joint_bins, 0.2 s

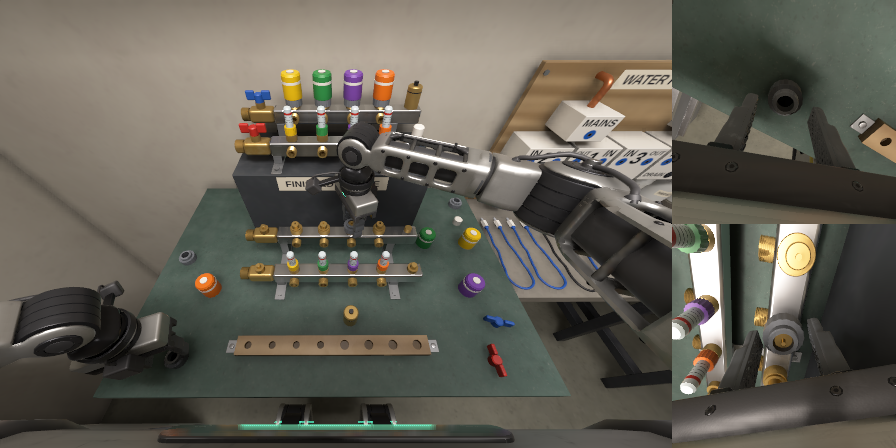R joints 72 18 -83 84 73 -90 -46, 464 -39 914, 1 0 -100, 93 37 0, 47. L joints 64 92 -111 139 52 -61 77, 200 324 845, 0 0 -100, 34 -94 0, 52. Torso joints 462. Base. Head 0 50. Camera 117 0 1330, 64 0 -77, 0 -100 0

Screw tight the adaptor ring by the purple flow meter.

133 129 120 128 134 135 50 16 127 127 127 127 127 129 129 121 130 128 128 128 128 128
